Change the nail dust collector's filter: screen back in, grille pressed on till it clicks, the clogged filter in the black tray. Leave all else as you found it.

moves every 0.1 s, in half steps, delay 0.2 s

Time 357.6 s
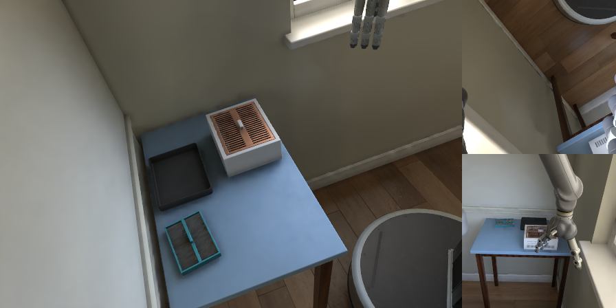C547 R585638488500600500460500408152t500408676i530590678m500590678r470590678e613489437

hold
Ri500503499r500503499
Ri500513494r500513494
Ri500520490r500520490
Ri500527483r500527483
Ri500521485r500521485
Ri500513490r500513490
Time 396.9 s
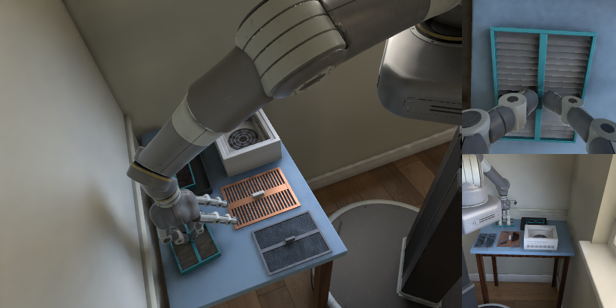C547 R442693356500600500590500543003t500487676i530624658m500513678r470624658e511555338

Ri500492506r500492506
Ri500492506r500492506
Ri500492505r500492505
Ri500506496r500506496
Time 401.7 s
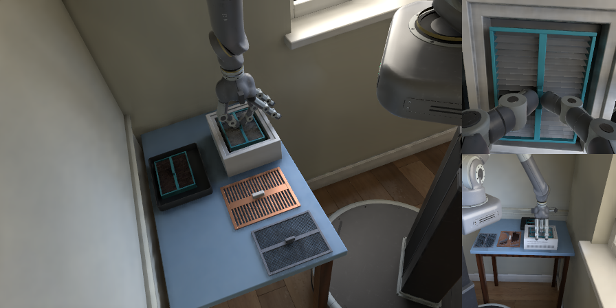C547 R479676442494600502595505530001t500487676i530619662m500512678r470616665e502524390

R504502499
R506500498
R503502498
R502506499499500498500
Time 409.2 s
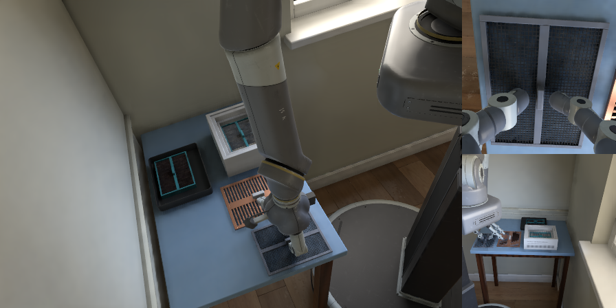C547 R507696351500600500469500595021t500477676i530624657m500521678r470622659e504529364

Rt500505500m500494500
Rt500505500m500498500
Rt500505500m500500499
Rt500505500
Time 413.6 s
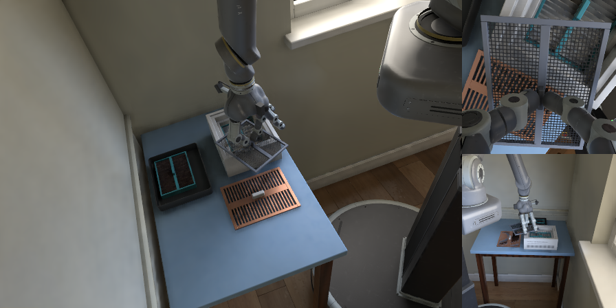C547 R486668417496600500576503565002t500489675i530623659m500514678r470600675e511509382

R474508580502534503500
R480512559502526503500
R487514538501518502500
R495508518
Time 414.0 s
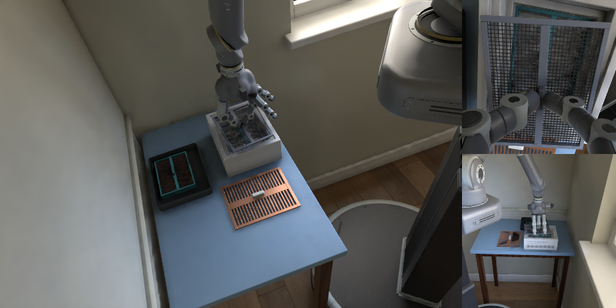C547 R480670437496600501592504538002t500489675i530623658m500514678r470600675e505517389

hold
hold
R499500498500500500500
hold
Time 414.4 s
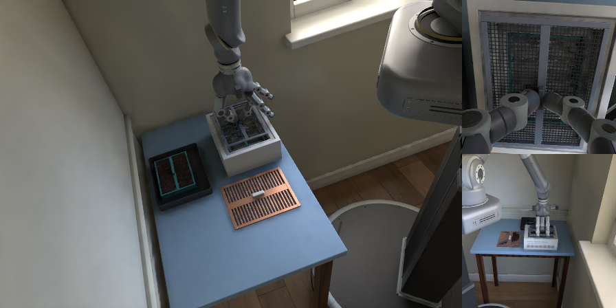C547 R478672443495600502595504530002t500489675i530623658m500514678r470600675e503520391

R500500500
hold
R503504498499500503500
R504510495
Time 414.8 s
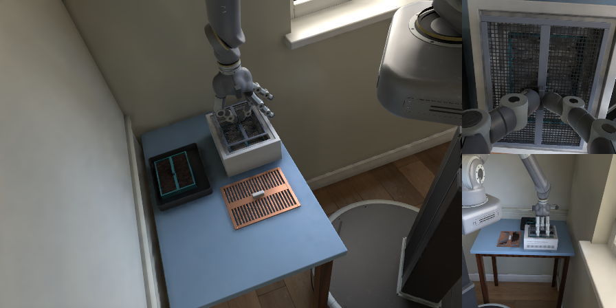C547 R478672443495600502595504530002t500489675i530623658m500514678r470600675e503520391

R502510496498500501500
R502510499
R502508499
R502508499
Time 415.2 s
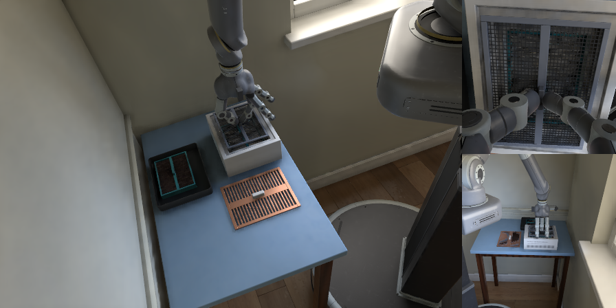C547 R479673442494600501595505530002t500489675i530623658m500514678r470600675e503521392

R503504498
R503502498
R503500498
R504502499
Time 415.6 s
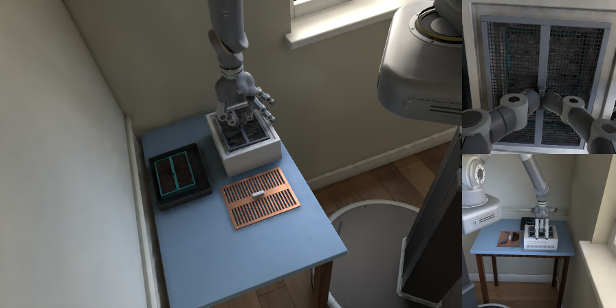C547 R479675441494600501595505530002t500489675i530623658m500514678r470600675e503522393

R503506501
R500510500498500497500
R498512501498500494500
R498514501498500494500
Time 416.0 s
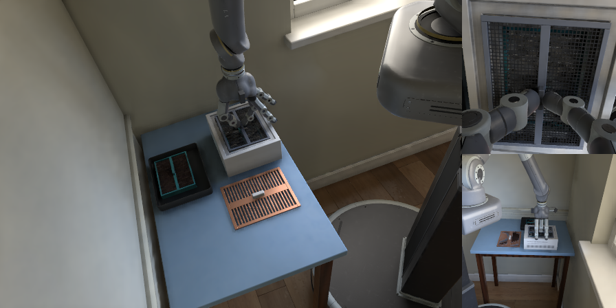C547 R480676441494600501595505530002t500489675i530623659m500514678r470600675e503522393

R498514501
R497514502499500498500
R498512501i500503497
R499510498
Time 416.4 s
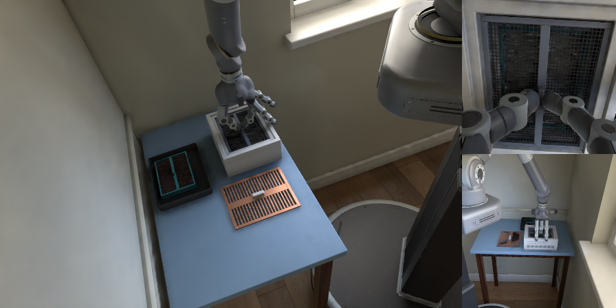C547 R479679441498600500595502530002t500488675i530623658m500513678r470601675e501526392

Rr500503498
hold
Rr500503498
hold
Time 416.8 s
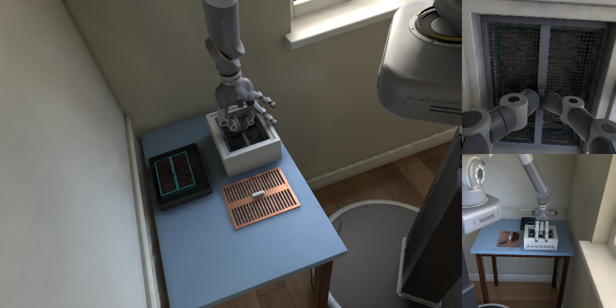C547 R479680441499600499595501530001t500488675i530625656m500513678r470603673e500528392

Rt500506497m500490496r500502499
Rt500502499m500496499r500501500
Rt500499500m500501500r500499500
Rt500498500m500502500r500498501
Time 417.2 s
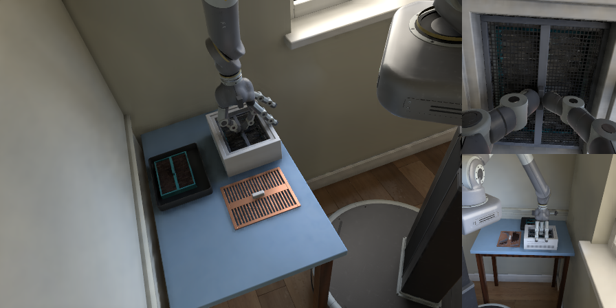C547 R479681441499600499595501530002t500488675i530626656m500513678r470604673e500528392

Rt500497500m500503500r500504498
Rt500496500m500504500r500500501
Rt500486500i500500501m500513500r500509494
Rt500480500m500522499r500510493
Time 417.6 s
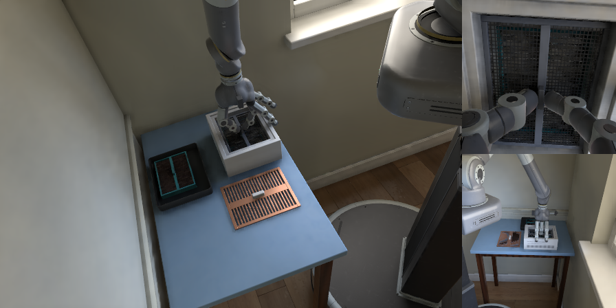C547 R479681441498600499595502530006t500486676i530626656m500516678r470605672e500528393

Ri500499501m500522499r500507495
Rt500490500r500510492
Rm500499501r500510492
Rm500494501r500507494
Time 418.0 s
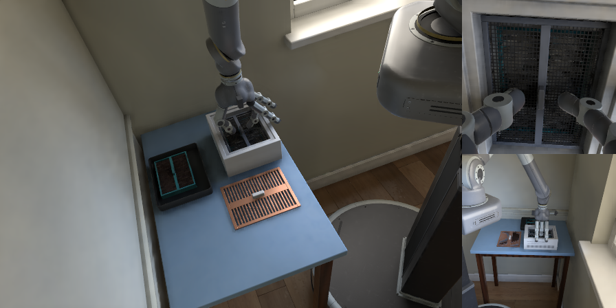C547 R479681441498600499595502530042t500470676i530626656m500535677r470614666e500528393

Rm500493501r500505496
Rm500495500
Rm500496500
R498498501m500497500
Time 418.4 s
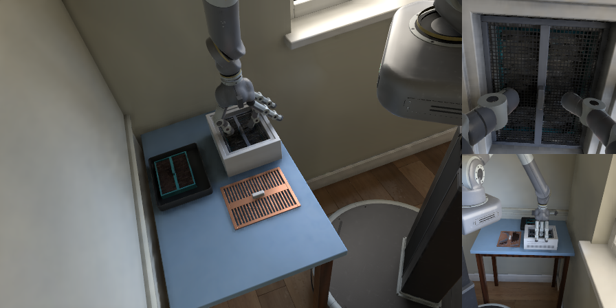C547 R479680441498600499595502530046t500466676i530625657m500535678r470622660e500528393

R498494501
R500478500m500500501
R502462499m500501500
R503454493
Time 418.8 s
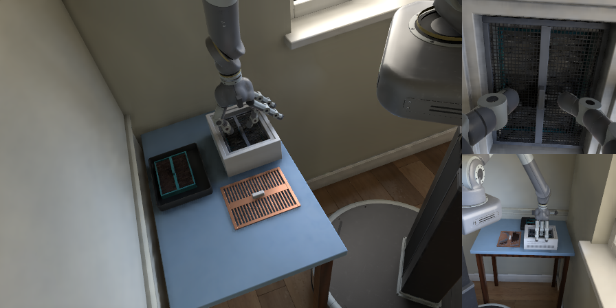C547 R479680442498600499595502530042t500466676i530625657m500531678r470624657e500527393

R503454486
R507468467m500501500
R512482446
R515490425e516482441
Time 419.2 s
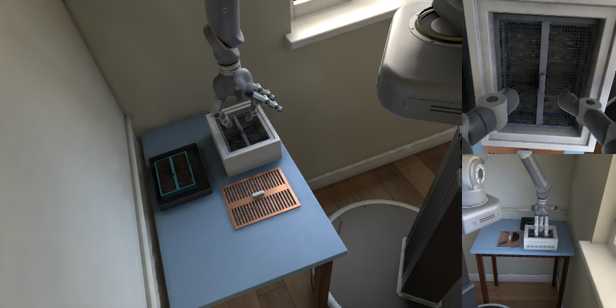C547 R479670440498600499595502530043t500466676i530625657m500532678r470625657e504520389

R517494411501500497500e519484432
R520498407e522484437
R520500407
R518504406
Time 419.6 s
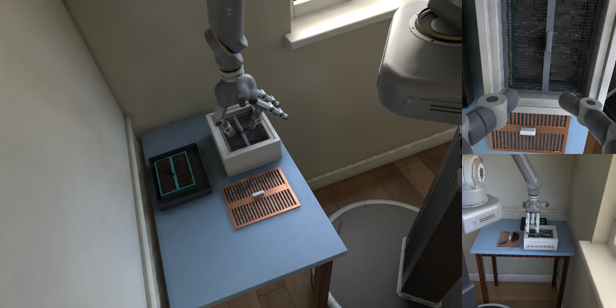C547 R482668424499600499595502530043t500466676i530625657m500532678r470625657e508515377

R518514406
R518528413
R515542422
R511554442
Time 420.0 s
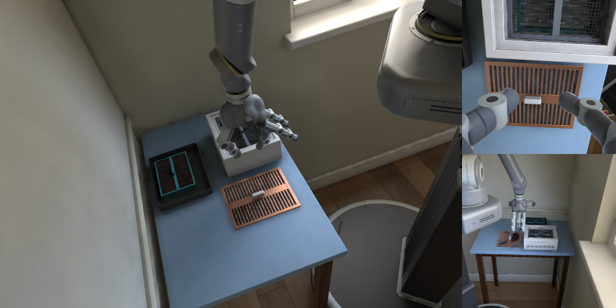C547 R487669403499600500595501530043t500466676i530625657m500532678r470625657e513512364

R506560459
R504554478
R503540491500500500500
R502522499
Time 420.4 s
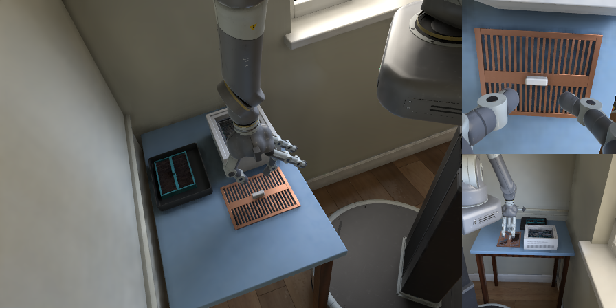C547 R489679390499600500595501530043t500466676i530625657m500532678r470625657e511520358

R500506500500500500500
hold
hold
R497514499
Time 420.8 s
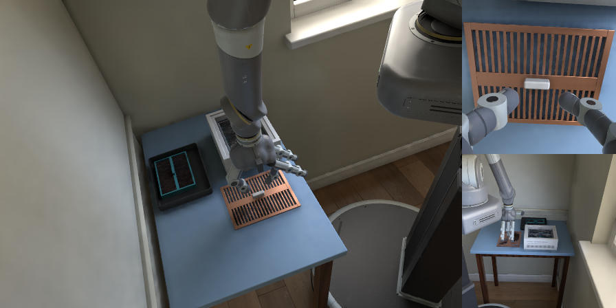C547 R490686388500600500595500530043t500466676i530625657m500532678r470625657e508525358

R496528501
R496536501
R496536498e488536496
R499528498e491530494
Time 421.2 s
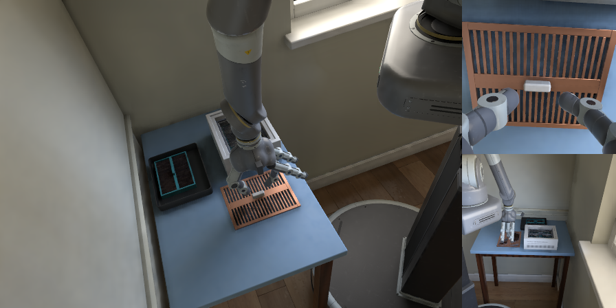C547 R489689388500600500595500530043t500466676i530625657m500532678r470625657e507528358

R498518501
R498510501
hold
hold
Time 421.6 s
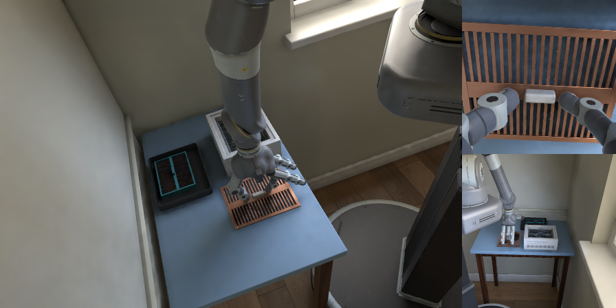C547 R488696388500600500595500530043t500466676i530625657m500532678r470625657e505534358

Rt500504500m500496500
R500500500t500505500m500495500
Rt500505500
Rt500505500m500495500
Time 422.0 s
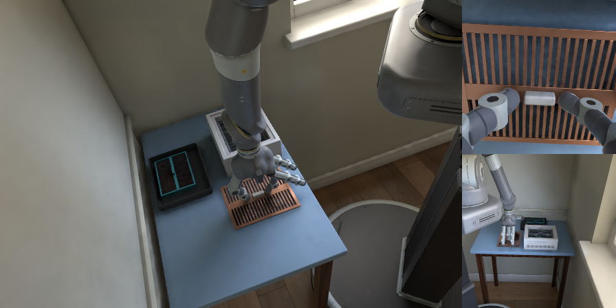C547 R489696388500600500595500530041t500467676i530625657m500532678r470625657e505534358

Rt500505500m500495500
Rt500499500m500495500
Rt500505498i500499501m500492497r500499501
Rt500515495i500494505m500477492r500495504
Rt500525490i500493506m500465484r500493506
Rt500527489i500492506m500462482r500493506
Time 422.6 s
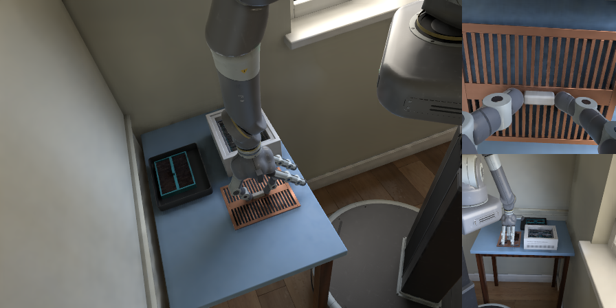C547 R489696388500600500595500530033t500471676i530625657m500527678r470625657e505534358

Ri500492506m500462482r500492506
Ri500492506r500492506
Ri500492505r500492506
Ri500492505r500492505
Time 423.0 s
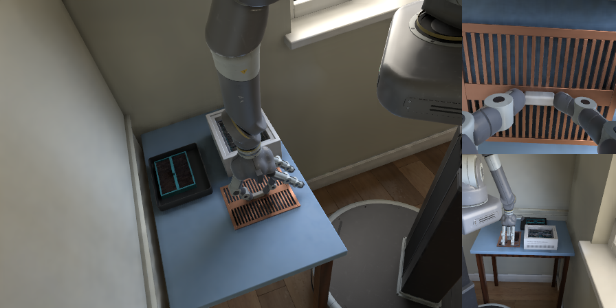C547 R488696388500600500595500530029t500473675i530616664m500525677r470616664e505534358

Ri500492505
R500496500i500492505r500497502
R500482500i500492504r500495503
R500464500i500493504
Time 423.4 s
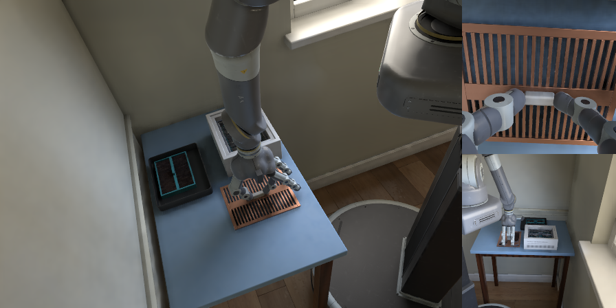C547 R488696388500600500595500530029t500473675i530606671m500525677r470606671e505534358

R501444502i500494503r500498501
R501426502r500499500
R500414507
R497408517r500498501
